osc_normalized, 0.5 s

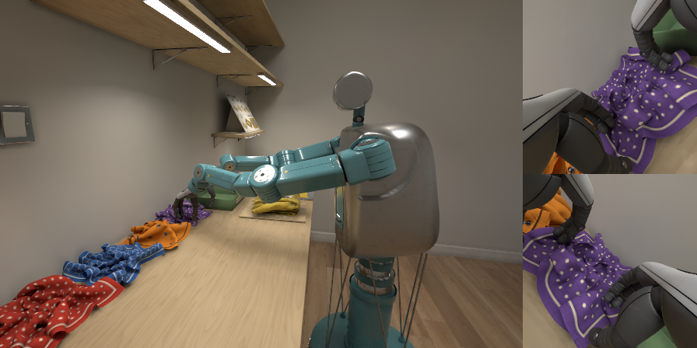R 734 -73 818, 2 1 -100, 99 14 2, 42, tips 15 20 124, 21 76 125, 4 77 125. L 744 72 818, 2 0 -100, -98 20 -2, 47, tips 15 -16 124, 21 -78 125, 4 -78 125. Base. Camera 248 975 1220, 20 -95 -22, -98 -21 1

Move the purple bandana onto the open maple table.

[-0.013, -0.005, -0.107, 0.000, 0.000, 0.000, 0.10, 0.004, -0.001, -0.003, 0.000, -0.008, 0.003, 0.000, -0.011, -0.001, -0.004, 0.010, -0.111, 0.006, -0.012, 0.040, 0.03, 0.000, 0.000, 0.000, 0.000, 0.000, 0.000, 0.000, 0.000, 0.000, 0.000, 0.000, 0.000]
